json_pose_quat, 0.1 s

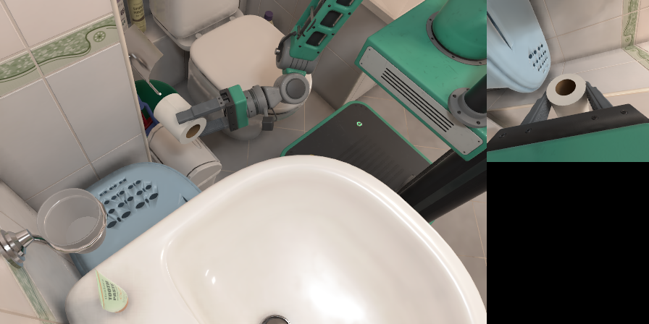R 328 539 642, 32 93 -18, 7 16 98, 66. Camera -53 802 1364, 28 -38 -88, -64 -76 12
{"arm": {"position": [0.328, 0.539, 0.642], "rotation": [0.102, 0.135, 0.756, 0.632], "gripper": 0.066}}

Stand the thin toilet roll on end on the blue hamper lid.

{"arm": {"position": [0.316, 0.557, 0.649], "rotation": [0.030, 0.182, 0.766, 0.615], "gripper": 0.062}}
